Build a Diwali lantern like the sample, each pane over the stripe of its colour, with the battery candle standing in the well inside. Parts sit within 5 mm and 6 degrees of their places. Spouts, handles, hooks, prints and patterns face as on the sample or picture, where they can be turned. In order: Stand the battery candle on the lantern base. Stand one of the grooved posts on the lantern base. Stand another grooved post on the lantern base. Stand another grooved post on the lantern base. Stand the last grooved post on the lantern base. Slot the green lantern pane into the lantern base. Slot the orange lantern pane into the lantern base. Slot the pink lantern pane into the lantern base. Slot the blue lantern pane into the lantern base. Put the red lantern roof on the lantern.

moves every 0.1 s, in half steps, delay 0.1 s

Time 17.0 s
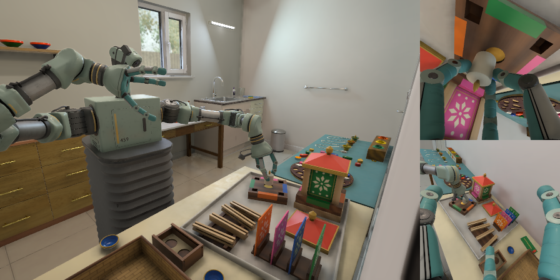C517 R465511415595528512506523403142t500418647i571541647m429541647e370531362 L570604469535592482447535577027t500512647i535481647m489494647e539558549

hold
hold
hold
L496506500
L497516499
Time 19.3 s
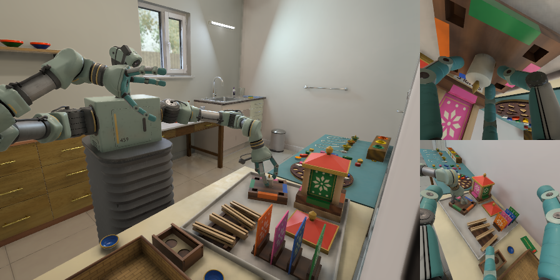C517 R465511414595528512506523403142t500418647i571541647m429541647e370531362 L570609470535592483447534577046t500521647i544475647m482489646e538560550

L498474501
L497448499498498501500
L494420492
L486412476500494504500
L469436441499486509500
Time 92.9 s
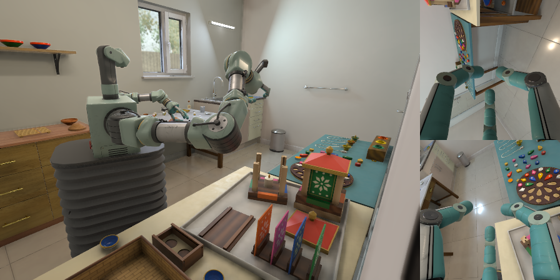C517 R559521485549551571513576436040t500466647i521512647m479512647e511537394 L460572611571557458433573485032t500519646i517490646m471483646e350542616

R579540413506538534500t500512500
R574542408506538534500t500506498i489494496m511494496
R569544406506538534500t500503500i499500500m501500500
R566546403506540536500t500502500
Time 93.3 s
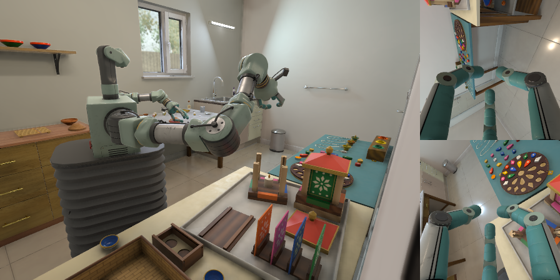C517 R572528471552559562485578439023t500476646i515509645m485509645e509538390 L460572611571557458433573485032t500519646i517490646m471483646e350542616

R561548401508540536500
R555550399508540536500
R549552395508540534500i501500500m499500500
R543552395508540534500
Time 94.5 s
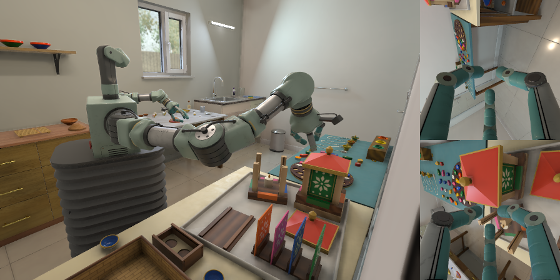C517 R589555420545580539418554484028t500478646i519511647m481511647e503540380 L460572611571557459433573485032t500519646i517490646m471483646e350542616

R491554391511540532500
R486554393511542532500
R480552396512542530500
R476552395512542530500
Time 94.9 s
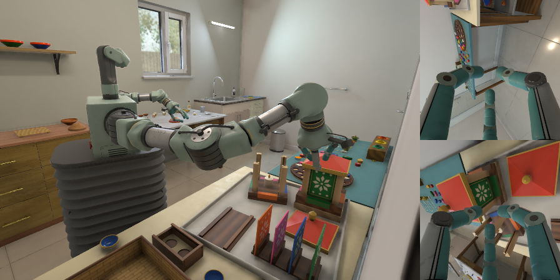C517 R588564403539585536408539507028t500478646i519511647m481511647e500541376 L460572611571557459433573485032t500519646i517490646m471483646e350542616

R472552397512542530500
R468550398512542530500
R465550400512542530500
R463550401512542530500
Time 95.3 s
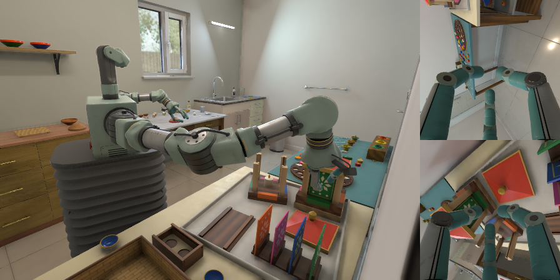C517 R583572387533588534407523530028t500478646i519511647m481511647e497542372 L460572611571557459433573485032t500519646i517490646m471483646e350542616

R460550400512542530500
R462548403512540528500
R460544410511538526500
R467536425509532522500
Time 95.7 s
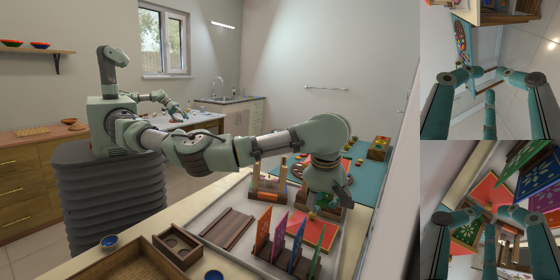C517 R578581371526591533414506551028t500478646i519511647m481511647e496543371 L460572611571557459433573485032t500519646i517490646m471483646e350542616

R472526442507524517500
R482514466505516511500
hold
hold
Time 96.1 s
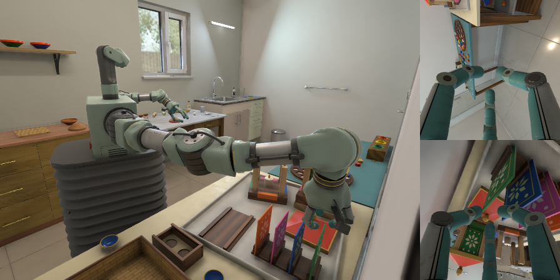C517 R574584364523591534421497561028t500478646i519511647m481511647e497542372 L460572611571557459433573485032t500519646i517490646m471483646e351542616

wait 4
R496494500
hold
hold
R496496502
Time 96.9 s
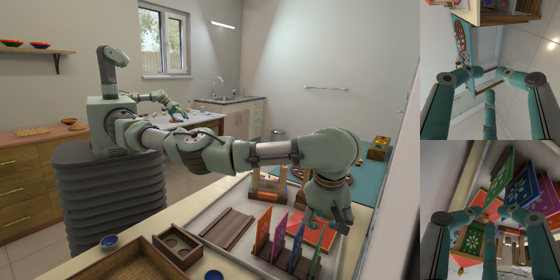C517 R574584364523591534421497561028t500478646i519511647m481511647e497542372 L460572611571557459433573485032t500519646i517490646m471483646e351542616

hold
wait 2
R498514501499500498500t500505500i495497500m505497500
R499530503
R499544503499498498500t500505500
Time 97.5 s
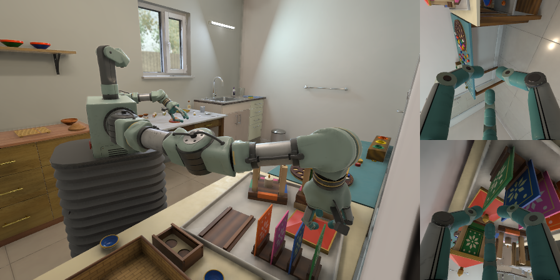C517 R574586364523591533421498561021t500481647i516509647m484509647e496543371 L460572611571557459433573485032t500519646i517490646m471483646e351542616

R498548501t500505500i495497500m505497500
R500546500t500505500i495497500m505497500
R499540498t500505500i495497500m505497500
R497526499t500505500i495497499m505497499
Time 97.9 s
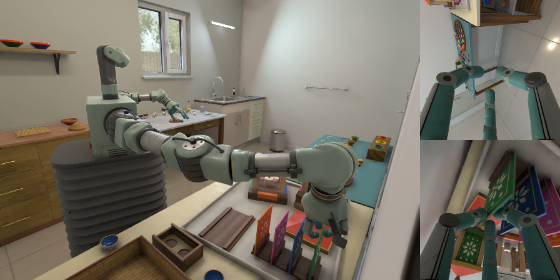C517 R575594364523591533420498560009t500487647i511506647m489506647e496547371 L460572611571557459433573485032t500519646i517490646m471483646e351542616

Rt500503500i495497499m505497499
Rt500499500i495497500m501499500
Ri496497500
R498498501t500507497i494496496m506496496
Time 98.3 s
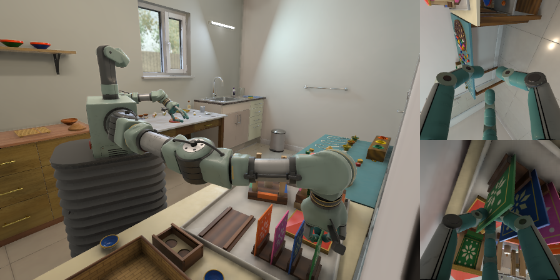C517 R574595364523591533420498560005t500486647i506504648m492505647e496547371 L460572611571557459433573485032t500519646i517490646m471483646e351542616

Rt500518491i482489486m519489487
Rt500527484i473484475m529483475
Rt500528482i471482472m531482472
hold
hold
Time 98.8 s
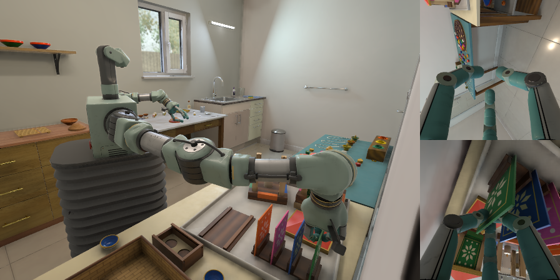C517 R575596364523591533420498560000t500490646i504504646m494504645e496547371 L461572611571557459433573485032t500519646i517490646m471483646e351542616

R496472502
R496444502
R496406502
R497378503
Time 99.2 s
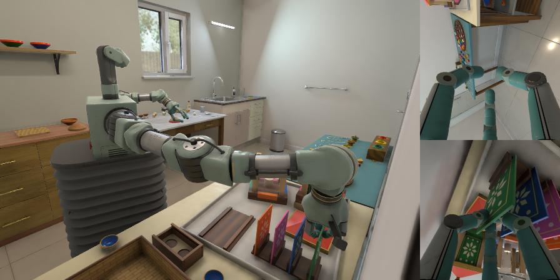C517 R575589364523591533420498560000t500490646i504504646m495504645e496544371 L461572611571557459433573485032t500519646i517490646m471483646e351542616

R495360513
R492356532500498500500
R486372560500494500500
R481396588499492498500
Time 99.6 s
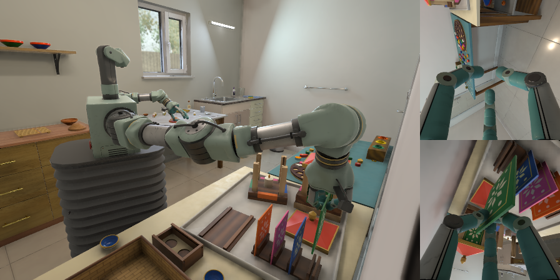C517 R574568368523591534420498560000t500490646i504504646m495504645e498534374 L460572611571557459433573485032t500519646i517490646m471483646e350542616

R476424614499490498500
R472448631499488498500
R471466642500486500500
R469474649500486500500
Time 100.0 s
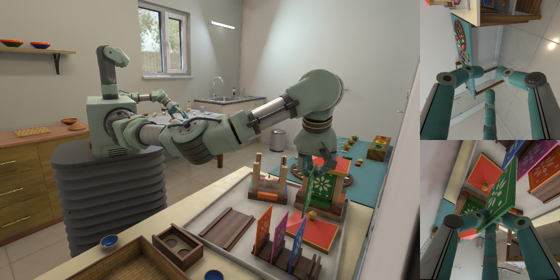C517 R571558387522591534416500555000t500490646i504504646m495504645e495535370 L460572611571557459433573485032t500519646i517490646m471483646e350542616

R470480651502486499500
R470480651502486499500
R471480649502486499500
R471480649500486500500
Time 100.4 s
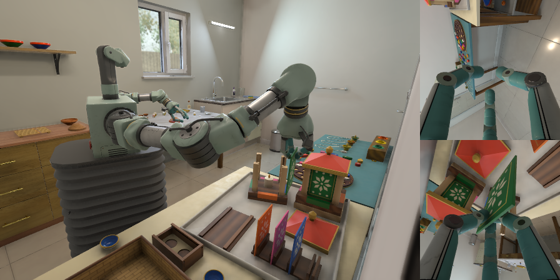C517 R566555411520591536412500548000t500490646i504504646m495504645e497537372 L460572611571557459433573485032t500519646i517490646m471483646e351542616

R471480649500486500500e544506553
R471482649500486500500e547506561
R473482648500486500500e552504572
R472482646500486500500
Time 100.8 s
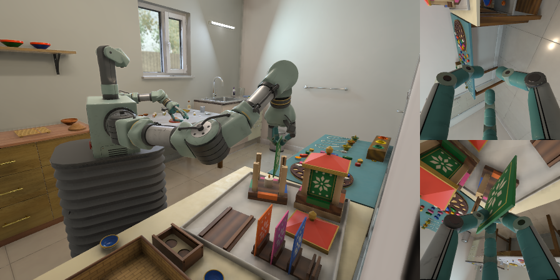C517 R562553434517592536409500542000t500490646i504504646m495504645e504538381 L460572611571557459433573485032t500519646i517490646m471483646e350542616

R472480646500486500500
R472480646502486499500
R471484642502486499500
R474494634502488499500
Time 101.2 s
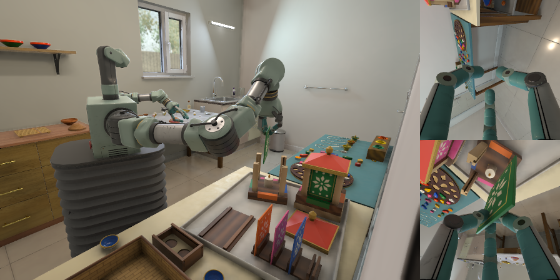C517 R558550458514592538406500535000t500490646i504504646m495504645e511537394 L460572611571557459433573485032t500519646i517490646m471483646e350543616

R479510604500490500500
R487526568
R492526532
hold
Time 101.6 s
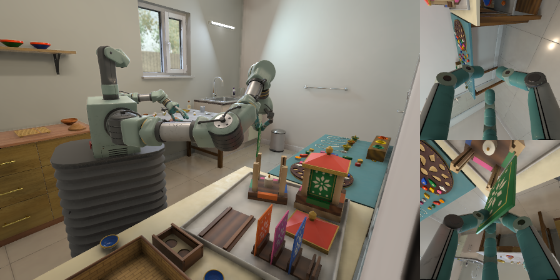C517 R556553472513592538405500531000t500490646i504504646m495504645e515539402 L460572612571557458433573485032t500519646i517490646m471483646e350543616

hold
hold
hold
R499498498
hold
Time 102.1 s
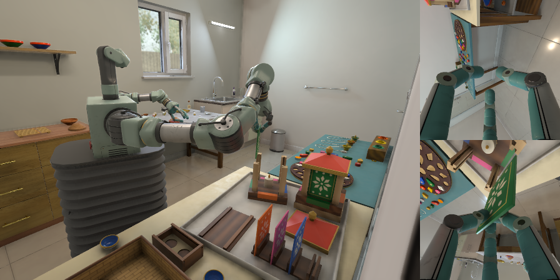C517 R555554472513592538405500531000t500490646i504504646m495504645e515539402 L460572611571557458433573485032t500519646i517490646m471483646e350543616

hold
R500498496
R500498494
hold
R498498496
hold
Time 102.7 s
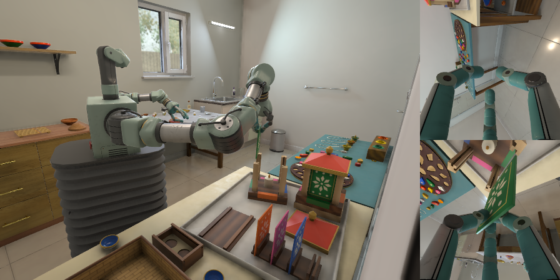C517 R556554472513592538405500531000t500490646i504504646m495504645e515539402 L460572611571557458433573485032t500519646i517490646m471483646e350543616

hold
R501504497499500498500
R501510497
R503512497
R501510497501500497500
R501506497
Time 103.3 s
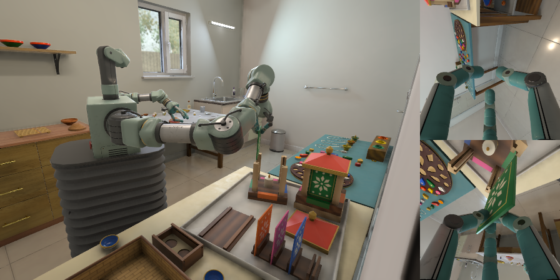C517 R556556472513592538405501531000t500490646i504504646m495504645e515541402 L460572611571557458433573485032t500519646i517490646m471483646e350543616

R499506498
R497506497
R497510497
R497512499
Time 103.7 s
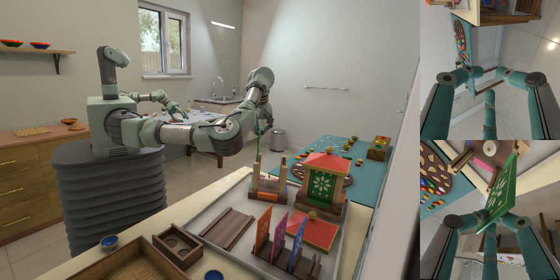C517 R556557472514591538405502531000t500490646i504504646m495504645e515542401 L460572611571557458433573485032t500519646i517490646m471483646e350543616

R499516498
hold
hold
hold
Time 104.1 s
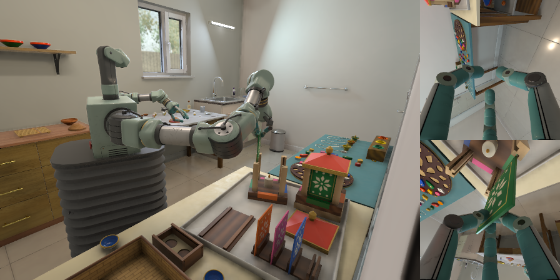C517 R556559472514591538405502531000t500490646i504504646m495504645e514543401 L460572611571557458433573485032t500519646i517490646m471483646e350543616

hold
R497518497
R495538498497498499500
R495558498
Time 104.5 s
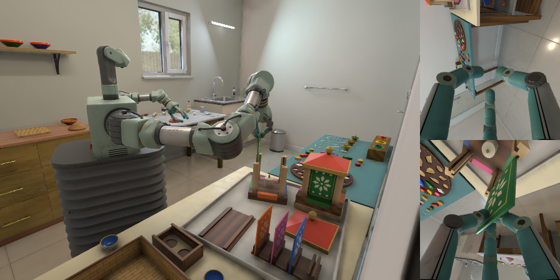C517 R556562472514591538405502530000t500490646i504504646m495504645e514545400 L460572611571557458433573485032t500519646i517490646m471483646e350543616

R497568499
R497572499500498500500
R499574498
R498574496e491556493
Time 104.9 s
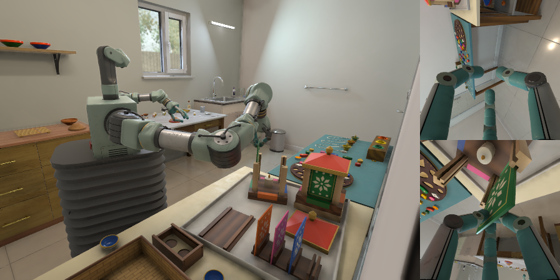C517 R556573472514592537404502529000t500490646i504504646m495504645e513551398 L460572611571557458433573485032t500519646i517490646m471483646e350543616

R498574496
R499566498
R499556498
R499544498
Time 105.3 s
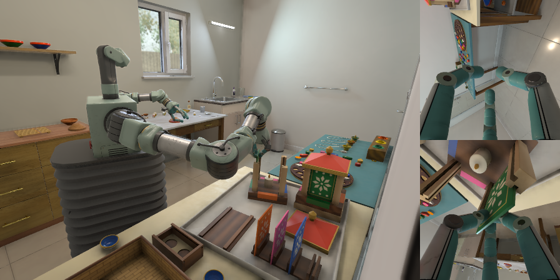C517 R556584472514592537404502529000t500490646i504504646m495504645e512559397 L460572611571557458433573485032t500519646i517490646m471483646e350542616

R499534498
R499520498501498502500
R499510498
hold
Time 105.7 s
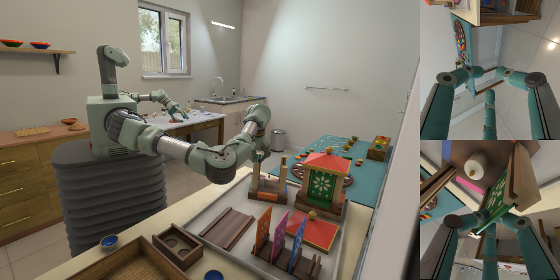C517 R556589472513592538404502528000t500490646i504504646m495504645e511562397 L460572611571557458433573485032t500519646i517490646m471483646e350542616

R499498498500500500500
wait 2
Rt500514492i484490488m516490488
Rt500499500i499500500m501500500
Rt500498500i501501500m499501500
Rt500498500i502501500m498501500
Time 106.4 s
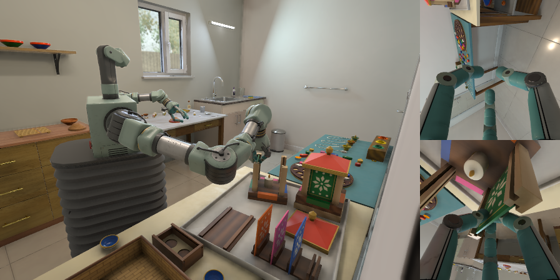C517 R556589472513592538404502528003t500488647i506505646m493505646e511562397 L460572611571557458433573485032t500519646i517490646m471483646e350542616

Rt500497499i503501499m497501499
Rt500493500i508504500m493503500
Rt500489500i513506500m490505500
Rt500493501i511505501
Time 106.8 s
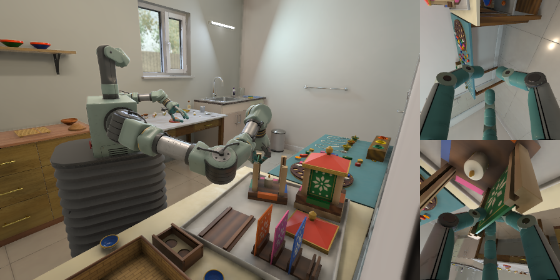C517 R556589472513592538404502528017t500481647i512509646m487508646e511562397 L460572611571557458433573485032t500519646i517490646m471483646e350542616

Rt500497500i507502501m494503501
hold
hold
hold
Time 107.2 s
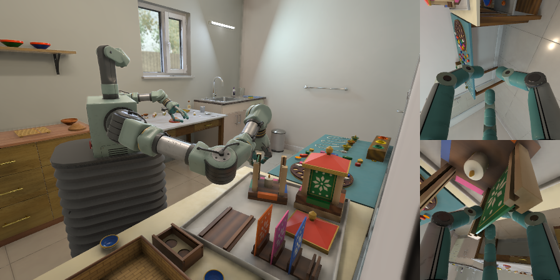C517 R556589472513592538404502528027t500478647i519511647m482511647e511562397 L460572611571557458433573485032t500519646i517490646m471483646e350542616

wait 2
R497486499
R497462499
R497430493
R494400481498502501500
R490400450494506502500
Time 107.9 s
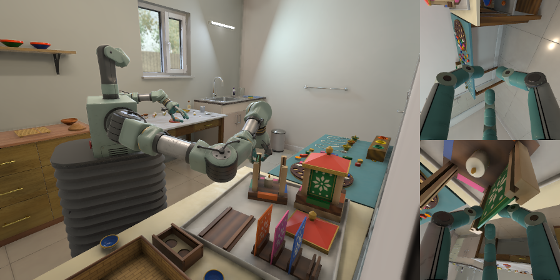C517 R556583472513592538404502528027t500478647i519511647m482511647e512557397 L460572611571557458433573485032t500519646i517490646m471483646e350542616

R483426412490510506500
R480464378487514510500
R477492358485516511500
R479506351483518511500
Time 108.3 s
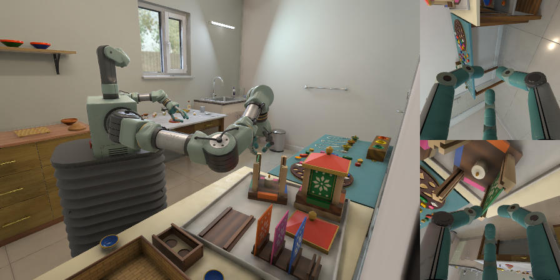C517 R554572458512594532406500534027t500478647i519511647m481511647e508549388 L460572611571557458433573485032t500519646i517490646m471483646e350542616

R478512349483518511500
R478512349483518511500
R476512350483518511500
R476512350481516512500
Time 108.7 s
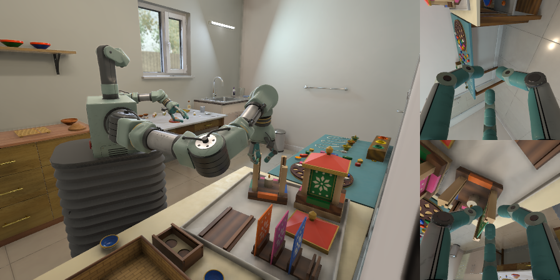C517 R551574434509597522410498543027t500478647i519511647m481511647e499546374 L460572611571557459433573485032t500519646i517490646m471483646e350542616

R477514351481516512500
R477514351481516512500
R479514351483518511500
R478514353482518510500
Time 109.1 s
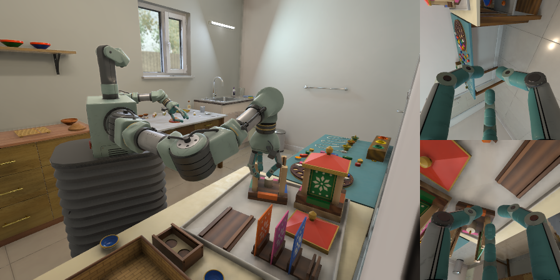C517 R547577411504599512414497551027t500478647i519511647m481511647e490543365 L460572611571557459433573485032t500519646i517490646m471483646e350542616

R478518360482518510500
R481526382484514509500
R486536415490510506500
R493534451
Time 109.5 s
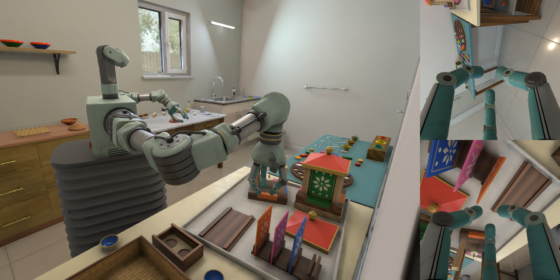C517 R544580389499600504419497559027t500478647i519511647m481511647e483543359 L460572611571557459433573485032t500519646i517490646m471483646e351542616

R494524476
R497510493
hold
hold
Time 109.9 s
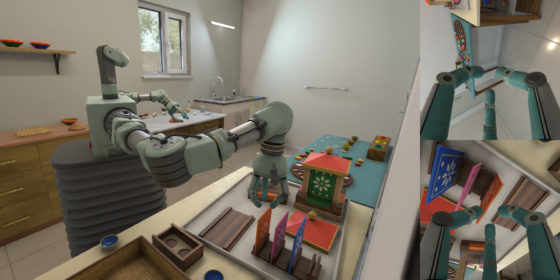C517 R544584385498600502420497560027t500478647i519511647m481511647e481543358 L460572611571557459433573485032t500519646i517490646m471483646e351542616

hold
hold
hold
R496496502
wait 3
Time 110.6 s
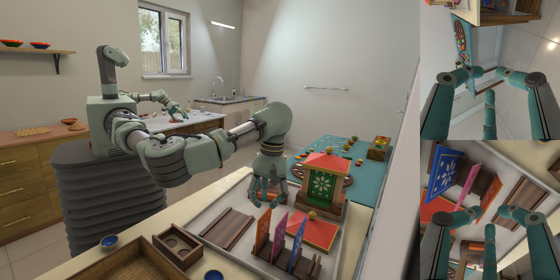C517 R543584385498600502420498560027t500478647i519511647m481511647e481543358 L460572611571557459433573485032t500519646i517490646m471483646e351542616

hold
R498514501498500501500
R498532501
R498546501
R499548498
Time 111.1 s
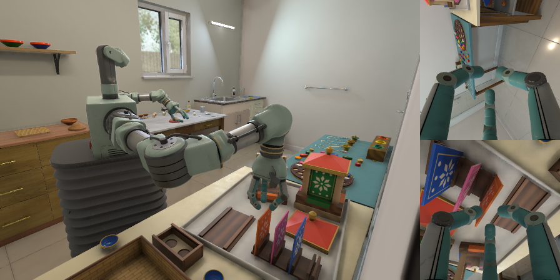C517 R543588385498600501420498560027t500478647i519511647m481511647e481543358 L460572611571557459433573485032t500519646i517490646m471483646e351542616

R499544498
R499538498
R499526498
hold
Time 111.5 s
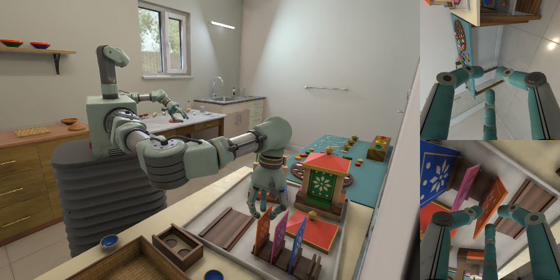C517 R544595385498600501420498560027t500478647i519511647m481511647e480544357 L460572611571557459433573485032t500519646i517490646m471483646e351542616

hold
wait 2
Rt500505500i495497500m504497500
hold
Rt500505500i495497500m505497500
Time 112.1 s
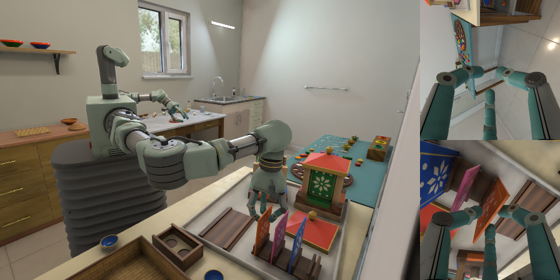C517 R544595385498600501420498560024t500481647i517510647m483510647e480544357 L460572611571557459433573485032t500519646i517490646m471483646e351542616

Rt500505500i495497500m505497500
Rt500505500i495497500m505497500
Rt500505500i495497500m505497500
Rt500505500i494497500m505497500
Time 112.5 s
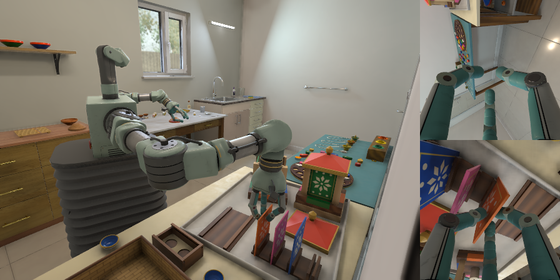C517 R544595385498600501420498560011t500487647i512506647m488506647e480544357 L460572611571557459433573485032t500519646i517490646m471483646e351542616

Rt500501500i494497500m505497500
Ri494496499m501500499
Rt500507496i493495495m507495495
Rt500518490i482488486m519488486
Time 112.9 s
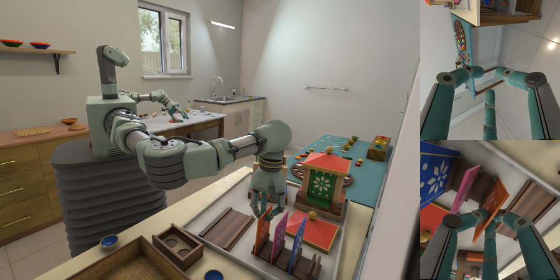C517 R544595385498600501420498560004t500487647i507505648m492505647e480544357 L460572611571557459433573485032t500519646i517490646m471483646e351542616

Rt500526483i472483473m529483475
Rt500527482i471482472m530482473
hold
hold
Rt500526483
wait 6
R498474501
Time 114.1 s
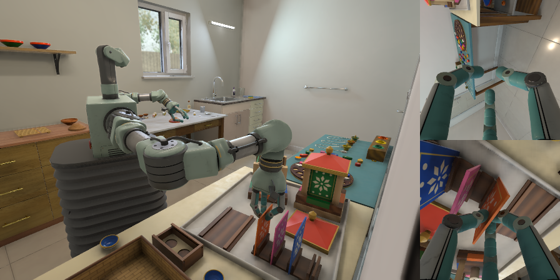C517 R544595385498600501420498560000t500490646i505504645m495504645e480544357 L460572611571557459433573485032t500519646i517490646m471483646e351542616

R499450503501502502500
R503424518500510500500
R508414536500520500500
R517420562500532500500
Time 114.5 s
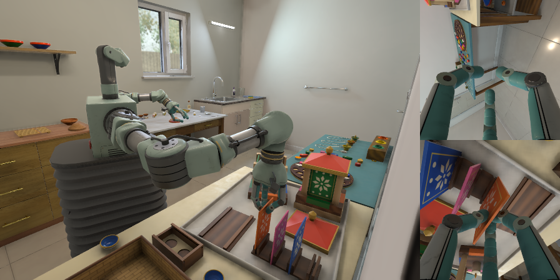C517 R544586387498600501423497563000t500490646i505504646m495504645e483544359 L460572611571557459433573485032t500519646i517490646m471483646e351542616

R523432581498540501500
R528444592498546501500e565486557 Le503502501
R529448596497550499500e565478562
R529450596497552499500e561468563
